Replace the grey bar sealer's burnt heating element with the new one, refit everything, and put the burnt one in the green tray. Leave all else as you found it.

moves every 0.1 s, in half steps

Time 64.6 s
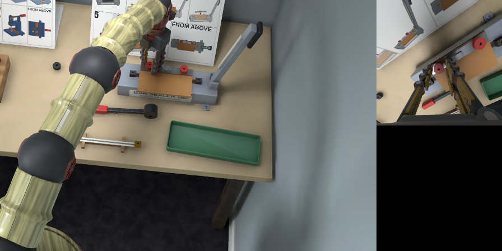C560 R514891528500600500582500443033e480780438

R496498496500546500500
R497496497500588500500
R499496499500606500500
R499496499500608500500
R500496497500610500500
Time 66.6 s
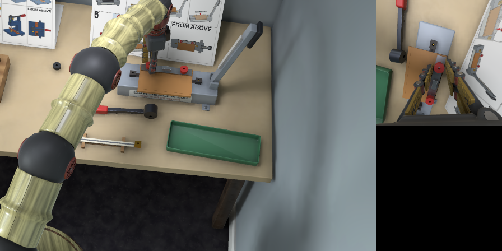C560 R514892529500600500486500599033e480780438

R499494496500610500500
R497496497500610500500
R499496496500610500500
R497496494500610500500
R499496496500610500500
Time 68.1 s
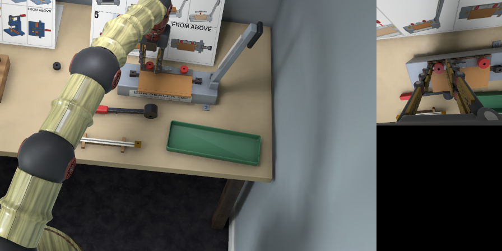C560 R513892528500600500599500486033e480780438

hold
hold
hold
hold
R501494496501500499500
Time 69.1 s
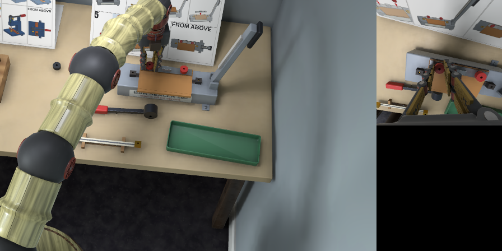C560 R513892528500600500595500530023e480780438

R503494497501390499500
R503494497501388499500
R503494497501388499500
R503494497501390499500
R501494499503390500500
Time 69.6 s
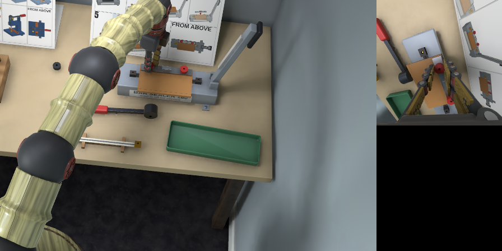C560 R513892528500600500523500597023e480780438

R501494499503388500500
R501494499503388500500
R501494499503388500500
R501494499503390500500
R500494500503390500500
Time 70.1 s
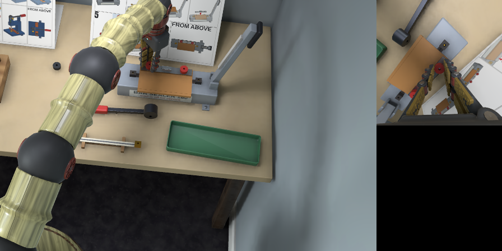C560 R513892528500600500435500576023e480780438

R500494500503388500500
R500494500503388500500
R499494499503388500500
R499494499503390500500
R499494499501390501500
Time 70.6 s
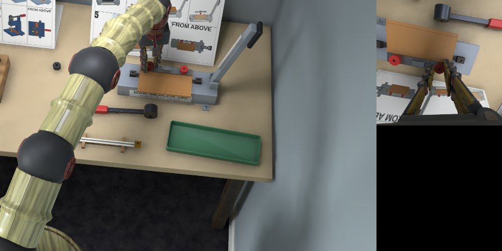C560 R513892529500600500404500472023e480780438

R499494499501390501500
R499494499501390501500
R497494497501390501500
R499494496501390501500
R499494496501390501500
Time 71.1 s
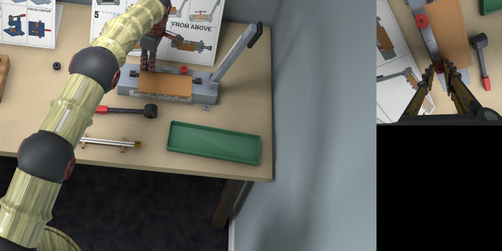C560 R513891529500600500476500403023e480780438

R499494496500390500500
R499494496501390499500
R499494496503390500500
R500494494501390501500
R500494494501398501500
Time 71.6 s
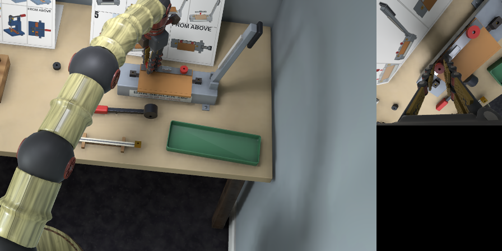C560 R513891529500600500564500423023e480780438

R500494494503436500500
hold
hold
R500494497500500500500
hold
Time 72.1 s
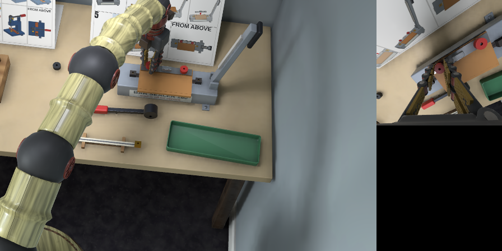C560 R513891529501600500583500445023e480779438

hold
R501494496500502500510
hold
hold
hold
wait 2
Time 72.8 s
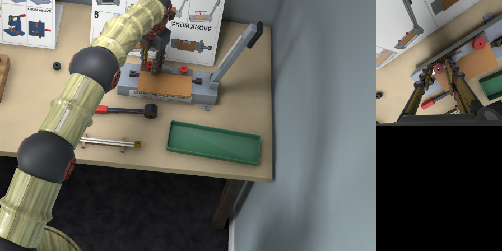C560 R514891528500600500583500444033e480779438

R496498499500508500500
R497498497500546500500
R497496497500588500500
R499494496500606500500
R497494497500610500500
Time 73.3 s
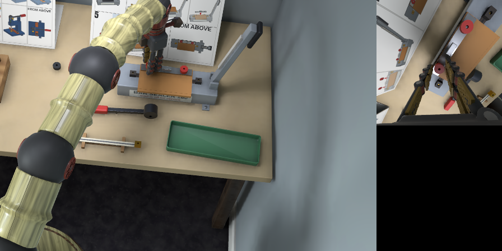C560 R513891529500600500551500414033e480779438

R499496499500610500500
R499496499500610500500
R500496497500610500500
R500496497500610500500
R500496497500610500500
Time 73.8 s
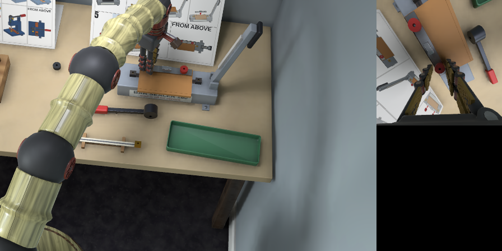C560 R513891529500600501442501418033e480780438

R500496497500610500500
R499496496500608500500
R499496496499608501500
R499496496499610501500
R500496497500610500500
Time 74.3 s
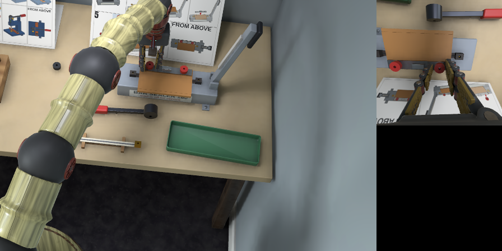C560 R513891529500600500400500508033e480780438

R500496497499610499500
R499494496500610500500
R499494496500610500500
R500494494500610500500
R499496496500610500500
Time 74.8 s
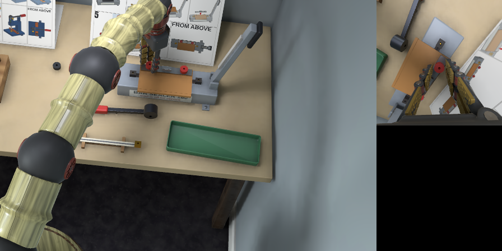C560 R514891529500600500457500590033e480780438

R499496496500610500500
R497496497500610500500
R499496496500610500500
R499496496500608500500
R499496496500608500500
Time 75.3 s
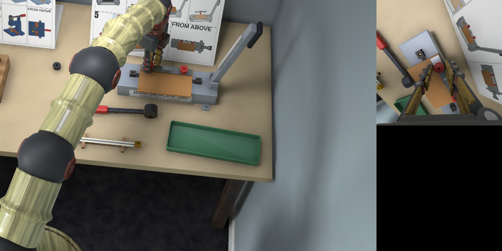C560 R514891528500600500556500583033e480780438

R496496496500610500500
R496494496500610500500
R497494497500610500500
R499496499500602500500
R499496499500564500500
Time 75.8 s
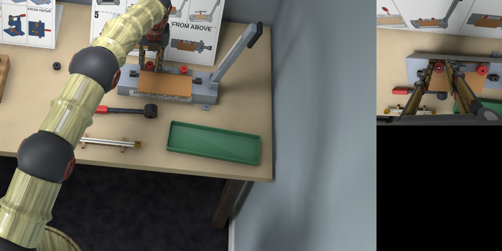C560 R513891528500600500600500496033e480779438

hold
hold
R499496496500500500484
hold
hold
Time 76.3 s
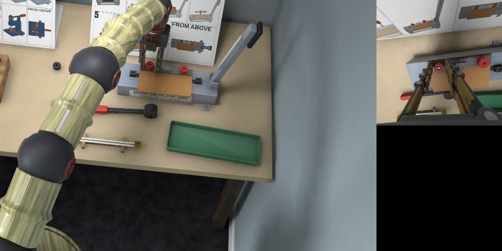C560 R513891528500600500599500486031e480780438

hold
hold
hold
hold
R500494497500500500491
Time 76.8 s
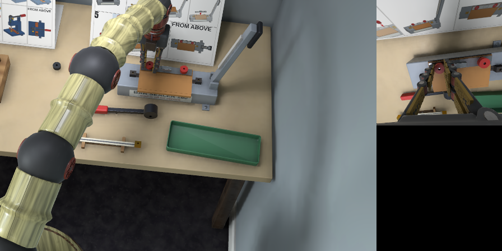C560 R513891528500600500599500486023e480780438

R500494497501492499500
R501494496501454499500
R501494496500412500500
R501494496501394499500
R501494496501390499500
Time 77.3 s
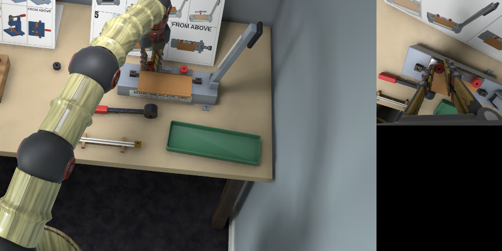C560 R513891528500600500588500548023e480779438

R501494496501388499500
R503494497501388499500
R503494497501390499500
R501494499501390499500
R501494499501388499500
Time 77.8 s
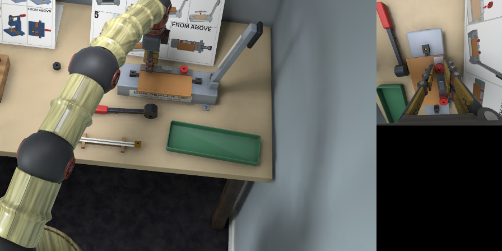C560 R513891528500600500513500599023e480780438

R501494499503388500500
R501494499501390501500
R501494499503390500500
R501494499503390500500
R501494499503388500500
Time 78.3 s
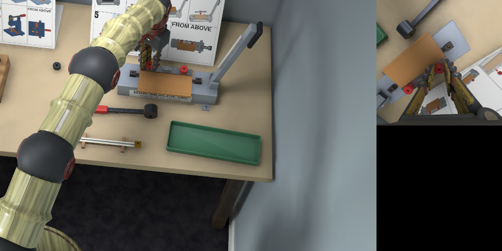C560 R513891529500600500415500553023e480780438

R500494500501388501500
R500494500500390500500
R499494499503390500500
R499494499503390500500
R499494499500388500500
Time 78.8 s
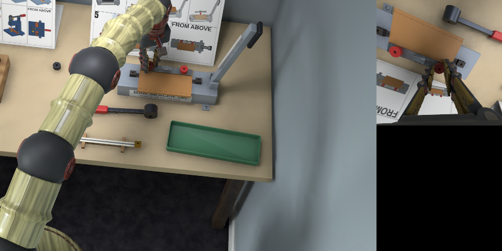C560 R513891529500600500412500453023e480780438

R499494499500388500500
R499494499501390499500
R499494499503390500500
R499494496501390501500
R499494496501390499500
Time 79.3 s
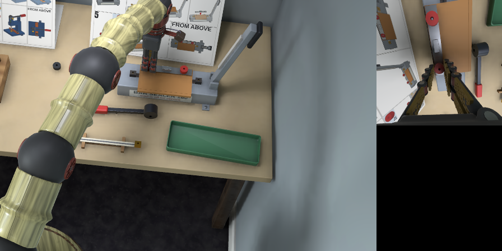C560 R513891529500600500486500401023e480780438

R499494496501390499500
R499494496503390500500
R499494496501390501500
R499494496501398501500
R499494496501436501500
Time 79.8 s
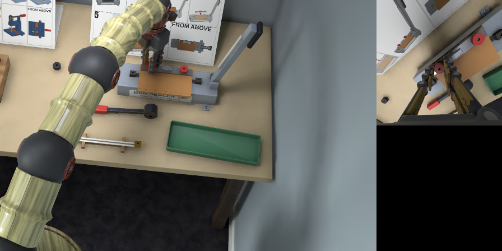C560 R513891529500600500580500441023e480780438

hold
R499494496501496501500
hold
hold
R499494496500500500510
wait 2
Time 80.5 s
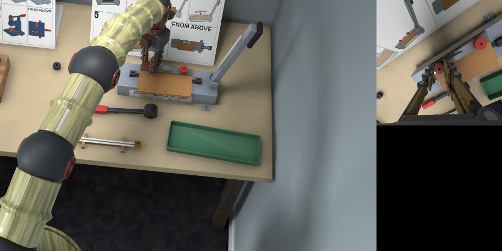C560 R513891529500600500583500444023e480779438

hold
hold
R499496496
R500498497500508500500
R499498499500544500500
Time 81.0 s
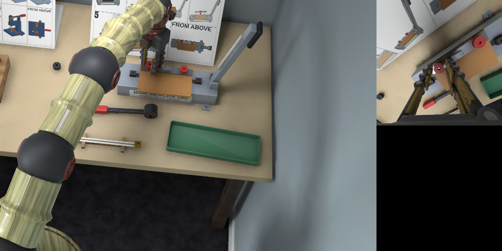C560 R513891528500600500579500439033e480780438

R499496499500582500500
R497496497500598500500
R497496497500600500500
R499496496500602500500
R500494497499602499500
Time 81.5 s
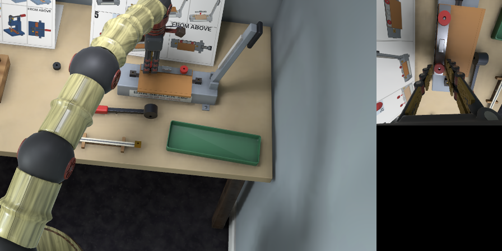C560 R513891529500600500498500400033e480780438

R500494497499602499500
R499496499500602500500
R497496497500602500500
R500496497500600500500
R500496497500600500500
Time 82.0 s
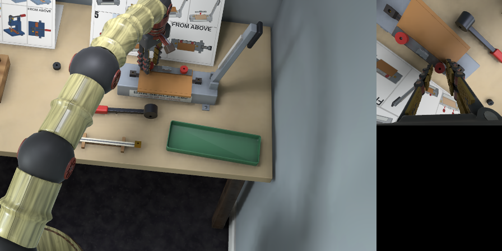C560 R513891529500600500417500444033e480780438

R500496497499602499500
R499496496499602499500
R499496496500602500500
R499494496500602500500
R500494497500602500500
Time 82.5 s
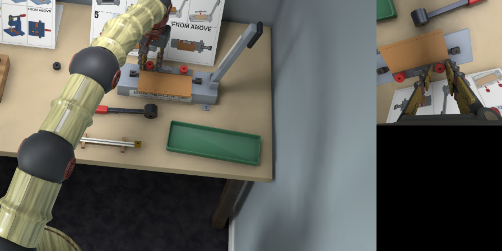C560 R514891529500600500407500537033e480780438

R500496497500602500500
R499496496500600500500
R499496496500600500500
R499496496500594500500
R499496496500560500500
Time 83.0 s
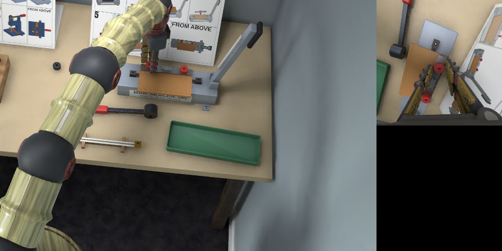C560 R514891529500600500466500594033e480780438

hold
hold
R499496496500500500484
hold
hold
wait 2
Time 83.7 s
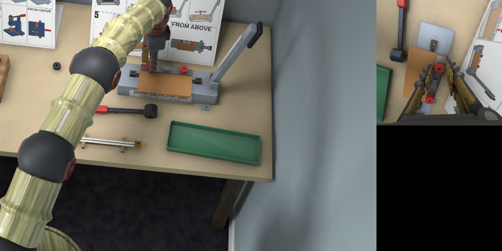C560 R514891529500600500475500597032e480780438

hold
hold
hold
hold
hold
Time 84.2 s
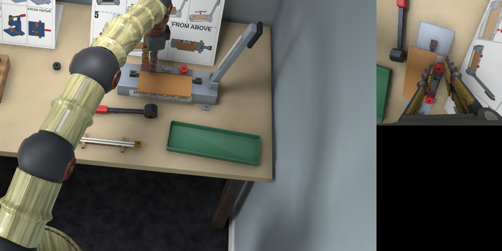C560 R514891529500600500475500597024e480780438

R499494496500492500490
R497494497500456500500
R497494497500420500500
R497494497500402500500
R499494496501398501500
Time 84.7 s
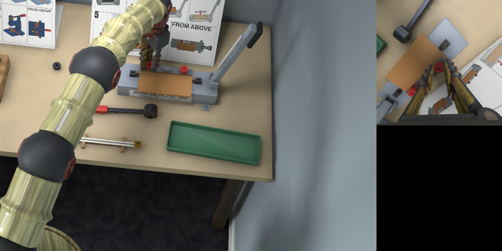C560 R514891529500600500431500572024e480780438

R499494496501398501500
R499494496500398500500
R499494496500398500500
R499494496501398501500
R500494494501398501500
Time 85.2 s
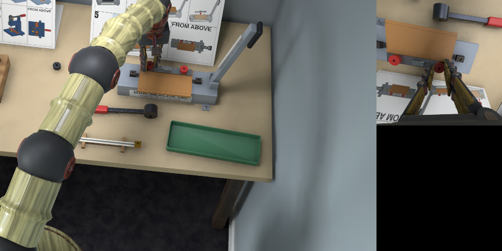C560 R513891529500600500403500474024e480780438

R500494494500398500500
R500494494500400500500
R501494496500400500500
R501494496501398499500
R501494496501398499500
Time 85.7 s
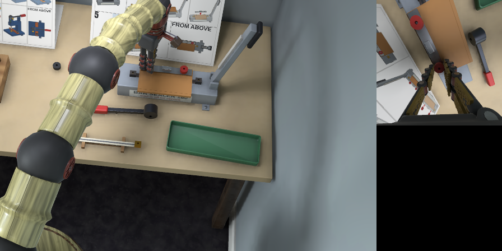C560 R513891529500600500466500406024e480779438

R501494496501398499500
R501494496501398499500
R503494497501398499500
R503494497503398500500
R503494497503398500500
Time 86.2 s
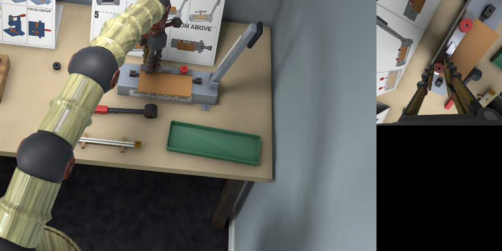C560 R513891528500600500558500419024e480780438

R503494497503406500500
R501492499501442499500
R501490499500480500500
hold
R501492499501500499500
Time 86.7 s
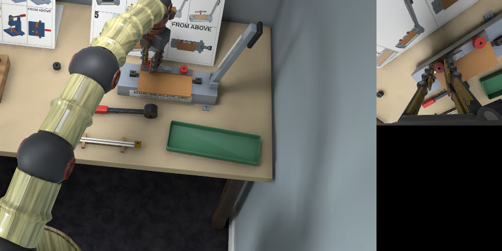C560 R513891528499600500583500444024e480779438

hold
hold
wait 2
R500496500
R500498500
hold
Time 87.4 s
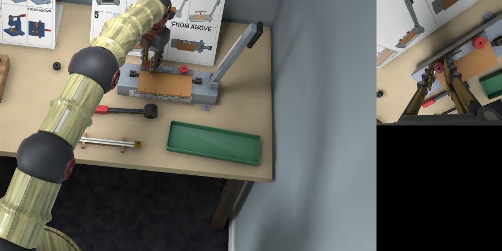C560 R513890528500600500583500445024e480779438

hold
R500498497501502499510
R500498497501502499509
R501498499
hold
hold
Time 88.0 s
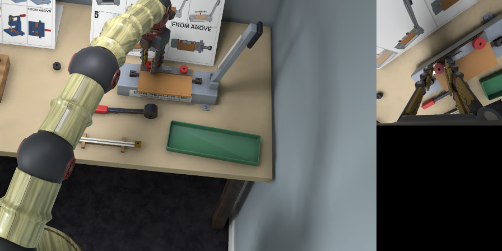C560 R513891529500600500583500444033e480779438

hold
R497494497500520500500
R497496497500558500500
R497496497500584500500
R497496497500592500500
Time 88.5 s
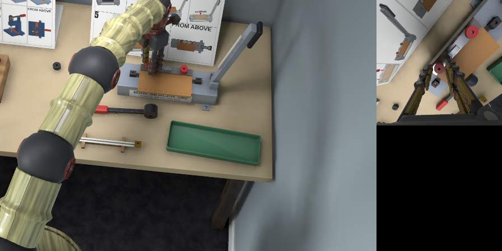C560 R513891528500600500557500418033e480779438

R499496499500592500500
R499496499500592500500
R500496497500592500500
R500496497500592500500
R499496496500592500500
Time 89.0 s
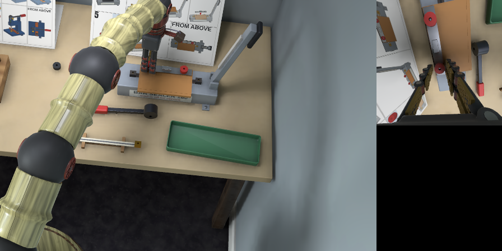C560 R513891529500600500473500404033e480780438

R499496496500592500500
R499494499500592500500
R500494497500590500500
R500496497500570500500
R499496496500534500500
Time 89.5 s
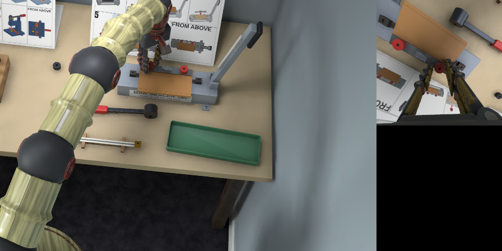C560 R513891529500600501412500453033e480779438

hold
hold
R497496497500500500485
hold
hold
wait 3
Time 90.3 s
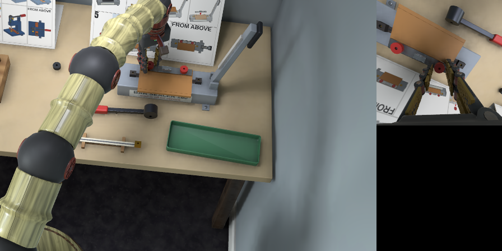C560 R513891529500600500410500457033e480780438

hold
hold
hold
hold
R500496497500500500491
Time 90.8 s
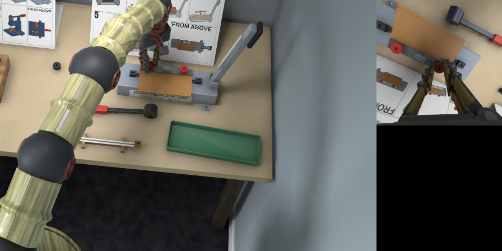C560 R513891529500600500410500457023e480780438

hold
R499496496500478500500
R499496496500442500500
R499496496501418499500
R499496496501410499500
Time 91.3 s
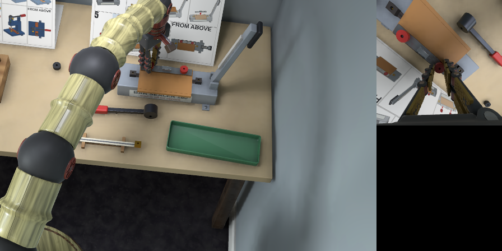C560 R513891529500600500426500433023e480780438

R499496496500408500500
R499496496500408500500
R499496496501408499500
R499496496501408499500
R501496496500408500500
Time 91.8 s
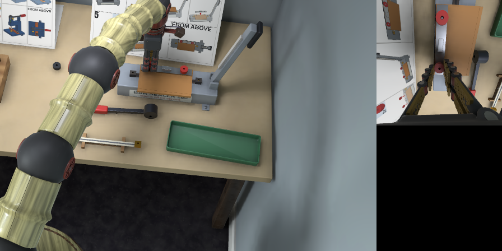C560 R513891529500600500512500401023e480779438

R501496496500408500500
R501496496501408499500
R501496496503408500500
R500494497500430500500
R500490497500466500500
